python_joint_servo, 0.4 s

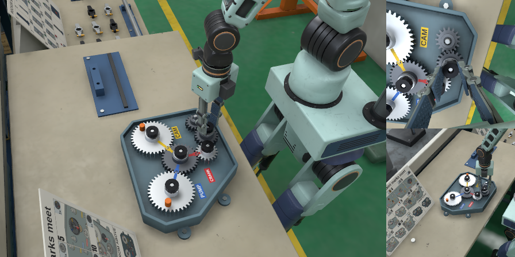R joints -12 9 -20 145 6 26 -127, 299 -32 101, 0 0 -100, -91 -41 1, 31. Torso joints 405. Base. Camera 605 551 828, -27 -60 -75, -94 34 7
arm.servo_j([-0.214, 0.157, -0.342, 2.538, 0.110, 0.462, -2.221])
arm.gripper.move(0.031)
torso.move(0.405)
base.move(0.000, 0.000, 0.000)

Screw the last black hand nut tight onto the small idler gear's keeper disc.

arm.gripper.move(0.045)
